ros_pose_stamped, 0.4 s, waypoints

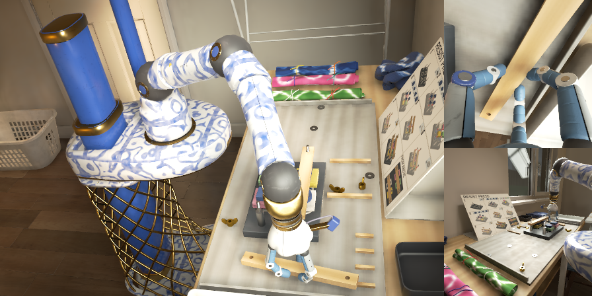R 476 -418 32, 3 0 -100, -19 -98 0, 31, tips 0 -28 146, 16 13 144, -17 13 144. Base. Camera 604 -1027 830, -29 76 -58, 96 23 -18
pose: {position: {x: 0.4763, y: -0.4178, z: 0.0321}, orientation: {x: -0.995, y: 0.097, z: -0.017, w: 0.001}}
gripper: {position: 0.0306}
thumb: {thumb_x: 0.0000, thumb_y: -0.0282, thumb_z: 0.1465}
index: {index_x: 0.0164, index_y: 0.0127, index_z: 0.1437}
middle: {middle_x: -0.0166, middle_y: 0.0127, middle_z: 0.1438}
base: {forward: 0.0000, left: 0.0000, turn_left: 0.000}

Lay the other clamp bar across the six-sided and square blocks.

pose: {position: {x: 0.4752, y: -0.4151, z: 0.0588}, orientation: {x: -0.995, y: 0.095, z: -0.014, w: -0.005}}
gripper: {position: 0.0123}
thumb: {thumb_x: 0.0000, thumb_y: -0.0132, thumb_z: 0.1416}
index: {index_x: 0.0082, index_y: 0.0043, index_z: 0.1393}
middle: {middle_x: -0.0075, middle_y: 0.0044, middle_z: 0.1389}
base: {forward: 0.0007, left: 0.0009, turn_left: 0.001}
